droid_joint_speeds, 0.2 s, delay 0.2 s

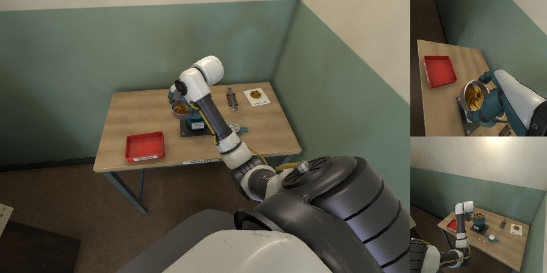R joints 21 17 111 24 -93 -5, 511 -278 221, 1 0 -100, 97 23 1, 73, tips 15 4 124, 24 92 125, 6 92 125, -10 42 56, -22 41 51. Torso joints 418. Base. Head -36 54. Camera 54 -47 732, 47 -35 -81, -59 -81 0

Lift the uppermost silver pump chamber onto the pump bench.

[-0.28, -0.14, -0.37, 0.06, 0.55, -0.54, 0.40, 0.000, 0.000, 0.000, 0.000, 0.000, 0.000, 0.000, 0.000, 0.000, 0.000, 0.000, 0.000, 0.000, 0.000, 0.000, 0.000, 0.000, 0.000, 0.00, 0.00, 0.00]
